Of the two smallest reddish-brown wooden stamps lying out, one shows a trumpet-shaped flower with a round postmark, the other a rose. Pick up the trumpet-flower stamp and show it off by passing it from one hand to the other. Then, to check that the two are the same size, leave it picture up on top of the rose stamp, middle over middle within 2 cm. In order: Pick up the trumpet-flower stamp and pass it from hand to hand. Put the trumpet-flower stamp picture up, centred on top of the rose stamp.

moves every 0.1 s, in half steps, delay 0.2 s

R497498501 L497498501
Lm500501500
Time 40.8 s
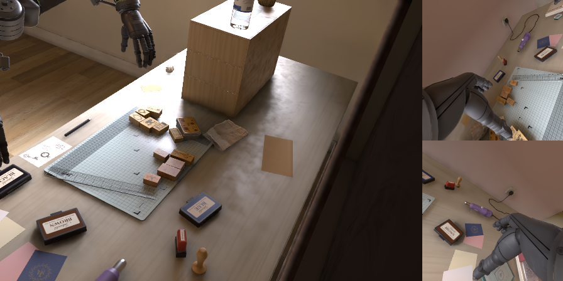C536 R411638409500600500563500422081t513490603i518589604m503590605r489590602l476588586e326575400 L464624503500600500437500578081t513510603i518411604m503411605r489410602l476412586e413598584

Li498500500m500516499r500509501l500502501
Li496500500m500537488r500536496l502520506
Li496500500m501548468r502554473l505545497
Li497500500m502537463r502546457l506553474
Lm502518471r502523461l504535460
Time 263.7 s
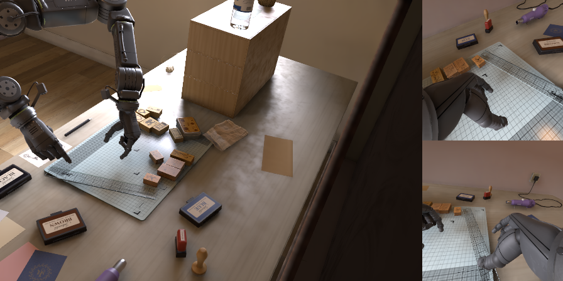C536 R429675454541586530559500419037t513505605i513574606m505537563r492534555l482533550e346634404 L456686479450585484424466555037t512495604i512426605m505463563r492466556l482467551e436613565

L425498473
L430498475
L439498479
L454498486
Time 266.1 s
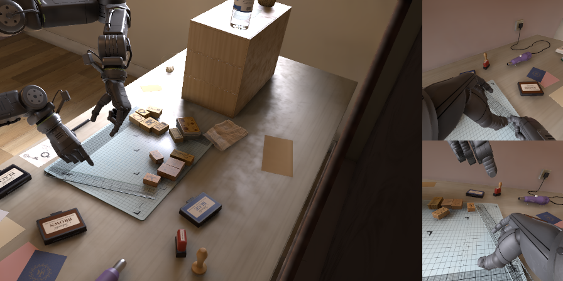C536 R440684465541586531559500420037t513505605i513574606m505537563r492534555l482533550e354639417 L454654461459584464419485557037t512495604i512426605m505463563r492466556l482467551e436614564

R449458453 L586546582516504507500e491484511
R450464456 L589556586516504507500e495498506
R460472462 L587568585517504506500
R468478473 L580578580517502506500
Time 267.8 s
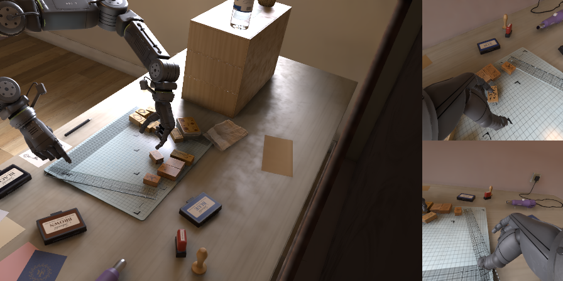C536 R429675454542586531559500419037t513505605i513574606m505537563r492534555l482533550e345635403 L481681488450585483424466555037t512495604i512426605m505463563r492466556l482467551e437618564

L497524501
L497518501
L497512501
hold
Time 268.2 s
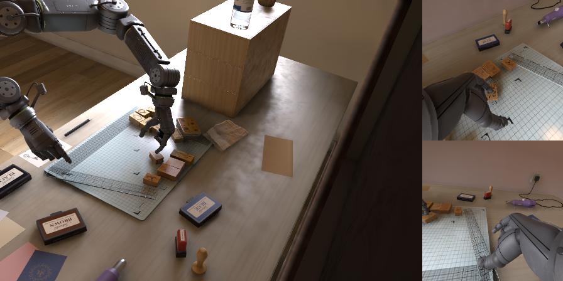C536 R429675454541586531559500419037t513505605i513574606m505537563r492534555l482533550e345635403 L481685489450585484424465556037t512495604i512426605m505463563r492466556l482467551e437620563

L488506497i500499500
L478506495
L464506488
L452506485i500498500
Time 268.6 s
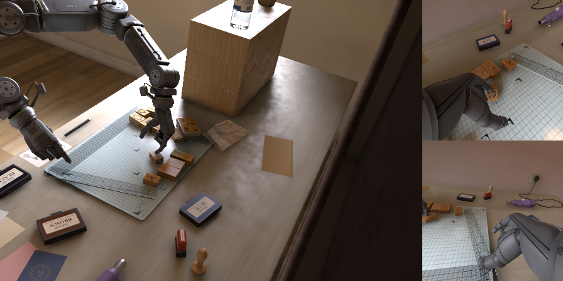C536 R428675454542586531559500419037t513505605i513574606m505537563r492534555l482533550e345635403 L481685488450585484424466556037t512495604i513428605m505463563r492466556l482467551e437621563

L436504480
L427506478i499497500
L426502476i499498500
L424496475i499500500
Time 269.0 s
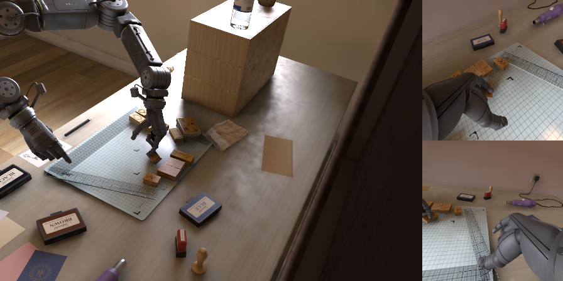C536 R429675454541586531559500419037t513505605i513574606m505537563r492534555l482533550e345635403 L474686486450585484424466556037t512495604i513426605m505463563r492466556l482467551e437618564

L422496474i500501500
L422496474
L422498474
L422498474
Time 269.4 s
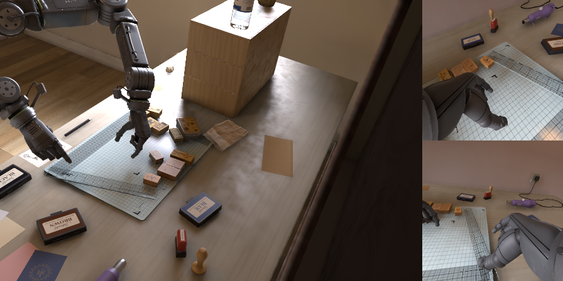C536 R429675454542586531559500420037t513505605i513574606m505537563r492534555l482533550e345635403 L463686482450585484424466556038t512495604i512426605m505463563r492466556l482467551e436615565

L422498474
L424498475
L424498475
L425498473
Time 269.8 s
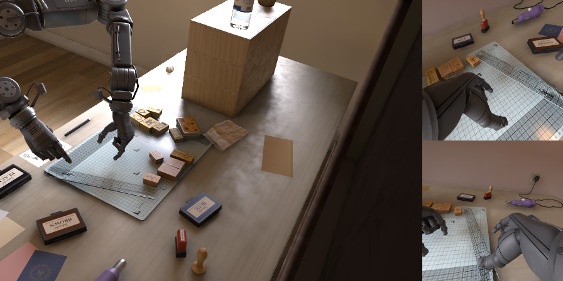C536 R429675454541586531559500420037t513505605i513574606m505537563r492534555l482533550e345635403 L451686477450585485424466556038t512495604i512426605m505463563r492466556l482467551e436614565

L430498475
L439498479
L455498484
L467496490
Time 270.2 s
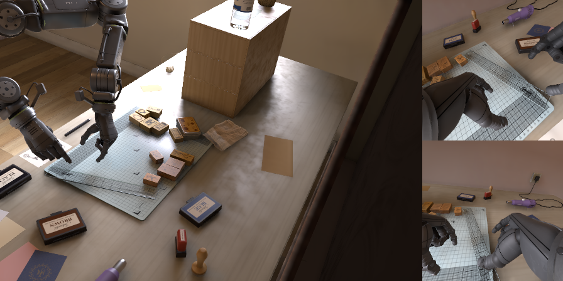C536 R429675454541586531559500419037t513505605i513574606m505537563r492534555l482533550e345635403 L440686473450585484424466556038t512495604i512426605m505463563r492466556l482467551e436616565

L482478492
R499500502 L494452493498500499500
R509502510 L515422487493498497500
R521506522 L534398478484496493500
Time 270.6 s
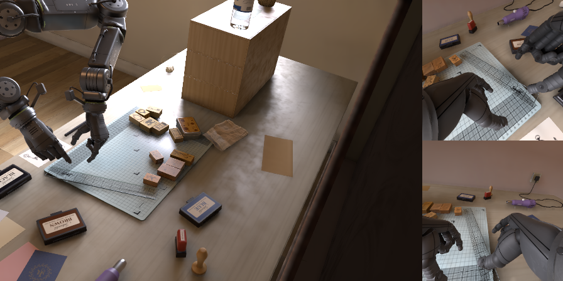C536 R429675454541586531559500420037t513505605i513574606m505537563r492534555l482533550e345635403 L436685471450585484424466556038t512495604i512426605m505463563r492466556l482467551e437618564

R538516539498502499500 L552388466478496490500
R550526549 L564388459474496489500
R550536549 L566398459474496489500
R542542543 L560412463476496489500
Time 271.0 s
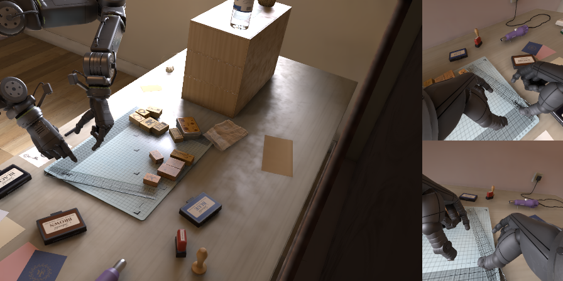C536 R432676458542586531559500419037t513505605i513574606m505537563r492534555l482533550e348635406 L441670467454585477422473557038t512495604i512426605m505463563r492466556l482467551e436613565

R528540530 L546430470482496492500
R516534518 L529446478487496494500
R507522510 L517466486491498496500
hold
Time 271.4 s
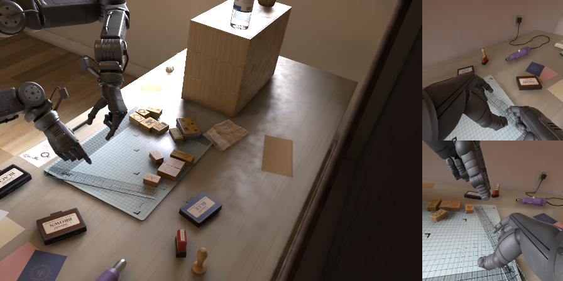C536 R439683464542586530559500419037t513505605i513574606m505537563r492534555l482533550e354638415 L451657462458584466420484558038t512495604i512426605m505463563r492466556l482467551e436614565

hold
hold
L497498501
hold
R497496501 L498500504
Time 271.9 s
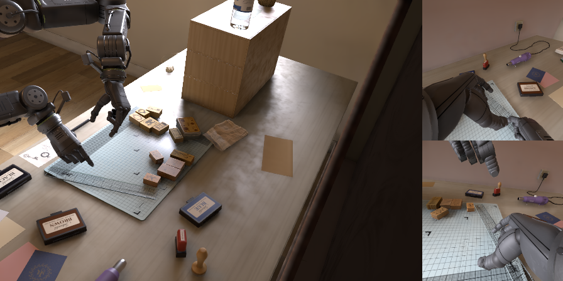C536 R440685465542586530559500419037t513505605i513574606m505537563r492534555l482533550e354639417 L453654460460584463419486558038t512495604i512426605m505463563r492466556l482467551e437615564

R491486496 L513504515504500502500
R482474487 L530510531507502503500
R467462472 L553520552511502505500
R453456459 L571532571515502507500
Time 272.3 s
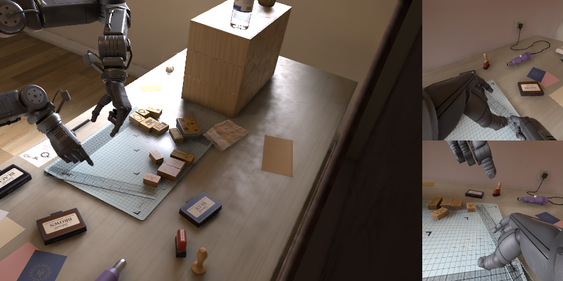C536 R439684465542586530559500419037t513505605i513574606m505537563r492534555l482533550e354639417 L454654461459584464419486558038t512495604i512426605m505463563r492466556l482467551e436614565

R448458455 L584544581516502507500
R450464456 L589554586518504508500
R460472462 L587566585519504506500
R469480471 L580578580519504506500
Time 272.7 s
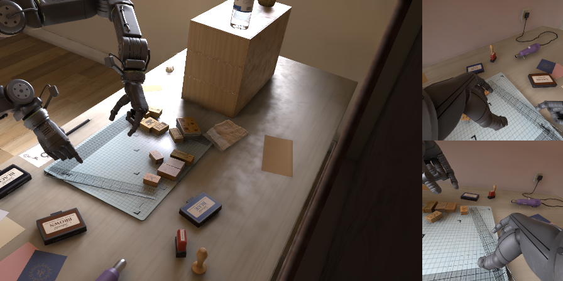C536 R433678459542586530559499419037t513505605i513574606m505537563r492534555l482533550e350636410 L465660472455585471421478557038t512495604i512426605m505463563r492466556l482467551e434609567

R481486483 L566582569517504506500
L553580554515502505500
L536568538512502503500
L522554525
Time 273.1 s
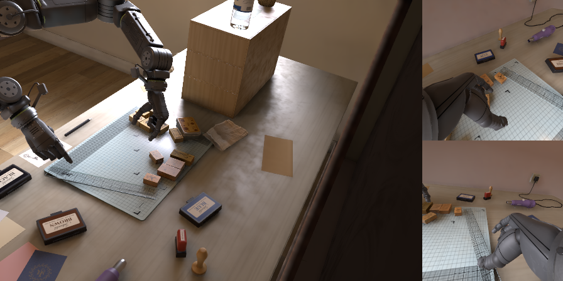C536 R429675454542586530559500419037t513505605i513574606m505537563r492534555l482533550e346634404 L477672484451585480423470557038t512495604i512426605m505463563r492466556l482467551e435612566

L510532513506500501500
L501516507
hold
L497500501
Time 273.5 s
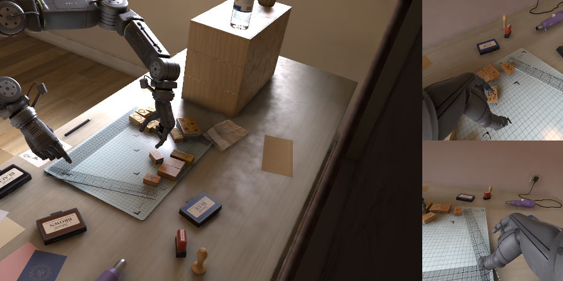C536 R429675454542586530559500419037t513505605i513574606m505537563r492534555l482533550e346634403 L481680488450585484424466556038t512495604i512426605m505463563r492466556l482467551e437617564

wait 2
L498506499498500499500
L498514499
L498522499
L498526499
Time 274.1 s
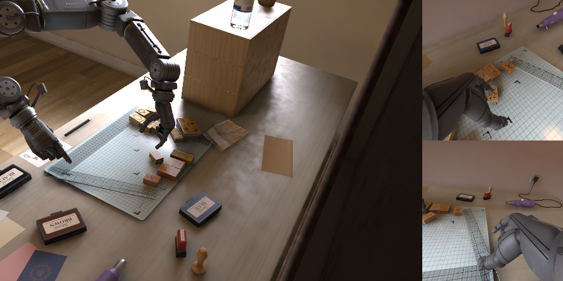C536 R429675454542586530559500419037t513505605i513574606m505537563r492534555l482533550e346634404 L481681489450585484424466555038t512495604i512426605m505463563r492466556l482467551e437618564

L497524501
L497520501
hold
hold
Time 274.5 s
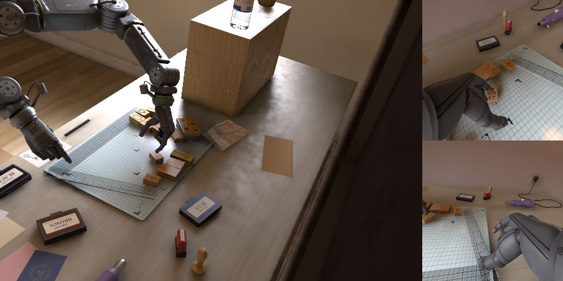C536 R429675454542586530559500419037t513505605i513574606m505537563r492534555l482533550e346634404 L481684488450585484424466556038t512495604i512426605m505463563r492466556l482467551e437620563

L490504498
L480504496
L465504491
L452504485
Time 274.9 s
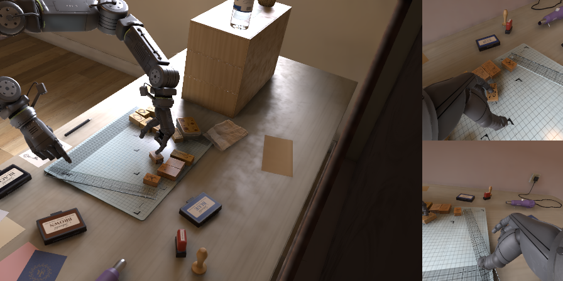C536 R429675454542586530559500419037t513505605i513574606m505537563r492534555l482533550e346634404 L481685488451585483424467556037t512495604i513427605m505463563r492466556l482467551e437620563

L436504480
L427504476
L426500476
L422496474
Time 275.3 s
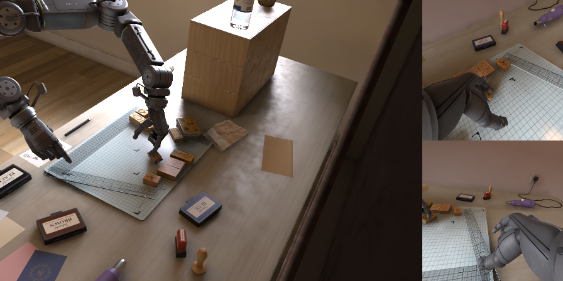C536 R429675454542586530559500419037t513505605i513574606m505537563r492534555l482533550e346634404 L476686486451585483424467556037t512495604i513427605m505463563r492466556l482467551e437618564

R496498500 L422496474
L422498474
L422498474
L424498475
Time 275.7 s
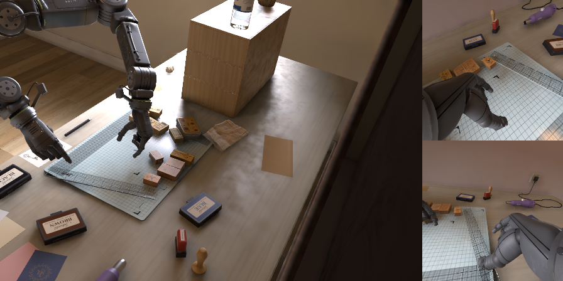C536 R429675454542586530559500419037t513505605i513574606m505537563r492534555l482533550e346634404 L464686482450585484424466555037t512495604i512426605m505463563r492466556l482467551e436614565

L424498475
L425498473
L423498472
L425498473
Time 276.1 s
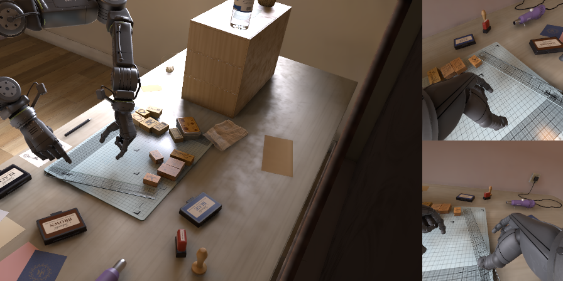C536 R429675454542586530559500419037t513505605i513574606m505537563r492534555l482533550e346634403 L453686478450585484424466555037t512495604i512426605m505463563r492466556l482467551e436613565

L430498475
L439498479
L454498486
L467496490
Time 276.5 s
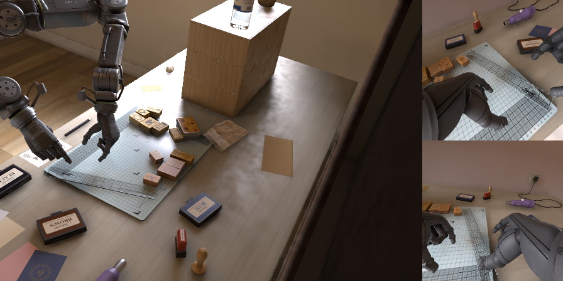C536 R429675454542586530559500419037t513505605i513574606m505537563r492534555l482533550e346634403 L441686473450585484424466555037t512495604i512426605m505463563r492466556l482467551e436616565

L482478492
R499498502 L494452493
R509502510 L515420487493500497500
R521506522 L534398478484498493500
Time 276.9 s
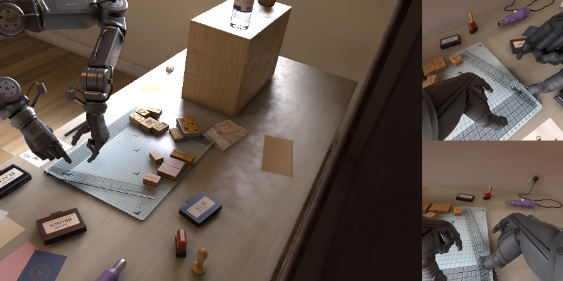C536 R429675454542586530559500419037t513505605i513574606m505537563r492534555l482533550e346634403 L436685471450585484424466555037t512495604i512426605m505463563r492466556l482467551e437618564

R538516539 L552388466476496489500
R549526548 L564388461474494489500
R549536548500500500500 L566398459474494489500
R540542542 L558412463478496490500
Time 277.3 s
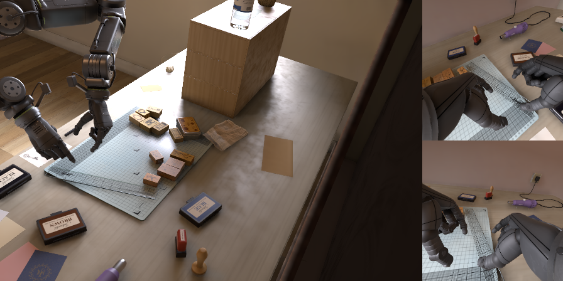C536 R431676457542586530559500419037t513505605i513574606m505537563r492534555l482533550e348634407 L440672468453585478423472557037t512495604i512426605m505463563r492466556l482467551e436613565

R528540530 L544430469481498494500
R515534520 L531446479486498496500
R507520510 L518466488491498496500
hold
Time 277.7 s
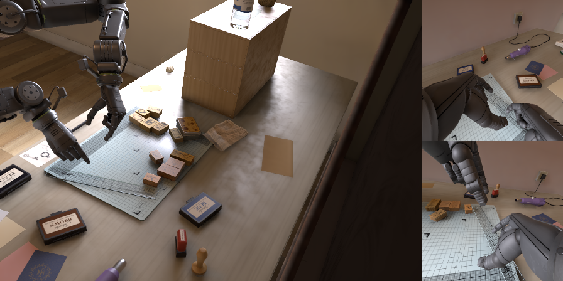C536 R439682464541586530559500419037t513505605i513574606m505537563r492534555l482533550e354637415 L450658462458584467420483558037t512495604i512426605m505463563r492466556l482467551e436614565

L501492498
hold
hold
hold
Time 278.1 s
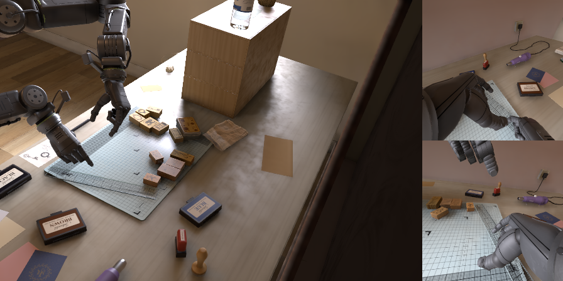C536 R440685465542586530559500419037t513505605i513574606m505537563r492534555l482533550e354639417 L453654460460584463419486558037t512495604i512426605m505463563r492466556l482467551e436614565

R491486496 L511504514504500502500
R482474487e488496482 L530510531507502503500
R467462472 L555522553511502505500
R453456459 L573534572515504507500e490478513
R449458453 L584546581516502507500e491486509
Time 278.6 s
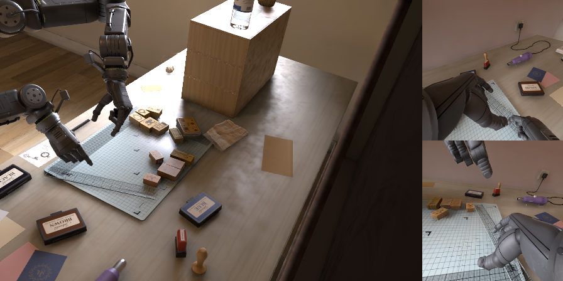C536 R439683464542586530559500419037t513505605i513574606m505537563r492534555l482533550e354638416 L455654462459584464420485557037t512495604i512426605m505463563r492466556l482467551e436613565

R451464454 L589556586519504506500
R460472462 L585568584519504506500
R468478473 L580576580519504506500
L567582567517502506500
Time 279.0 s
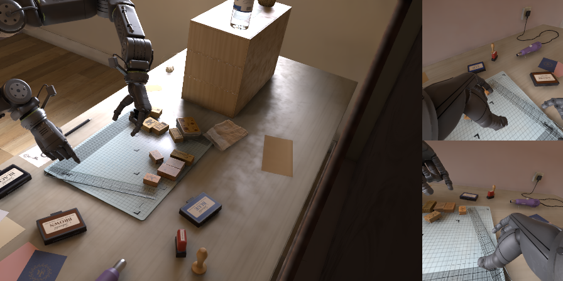C536 R432677458542586530559500419037t513505605i513574606m505537563r492534555l482533550e349636408 L467661474455585472421477557037t512495604i512426605m505463563r492466556l482467551e434609567

R488492492 L553580554515502505500
L534570537512502503500
L520552524510502502500
L510532513
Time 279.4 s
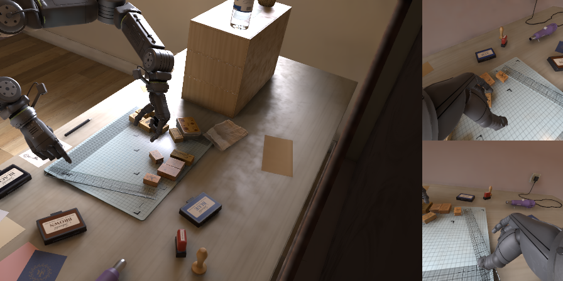C536 R429675454542586530559500419037t513505605i513574606m505537563r492534555l482533550e346634404 L478673485451585480423469556037t512495604i512426605m505463563r492466556l482467551e436614565

hold
hold
hold
hold
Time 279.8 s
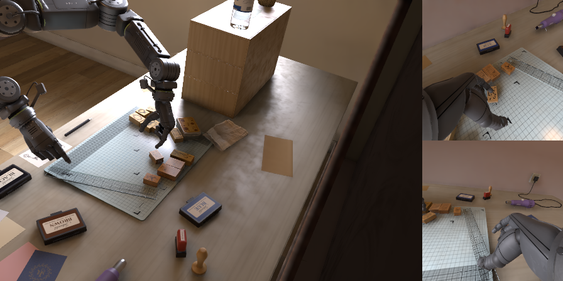C536 R428675454542586530559500419037t513505605i513574606m505537563r492534555l482533550e345634403 L481680488450585484424466556037t512495604i512426605m505463563r492466556l482467551e437618564

hold
L498508499
L497516501
L497524501
L497526501498498499500
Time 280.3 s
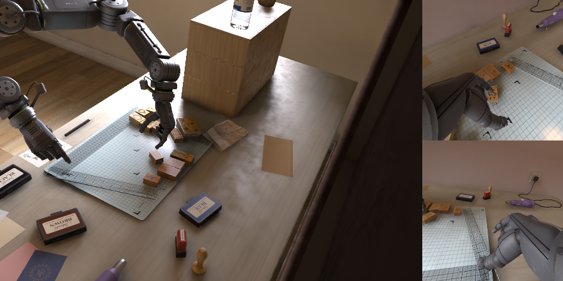C536 R428675454542586530559500419037t513505605i513574606m505537563r492534555l482533550e345634403 L481680488450585485424466556037t512495604i512426605m505463563r492466556l482467551e437618564

L498524499
L497518501
L497510501
hold
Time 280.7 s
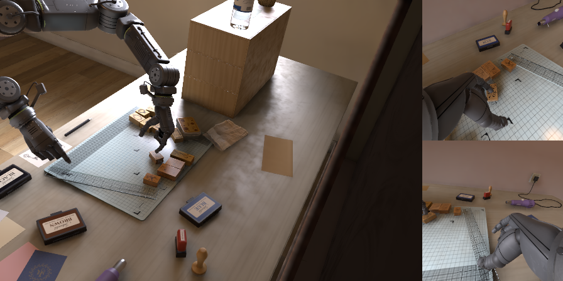C536 R428675454542586530559500419037t513505605i513574606m505537563r492534555l482533550e345634403 L481685488450585484424466555037t512495604i512426605m505463563r492466556l482467551e437620563

L490504498
L480504496
L465504489
L452504485
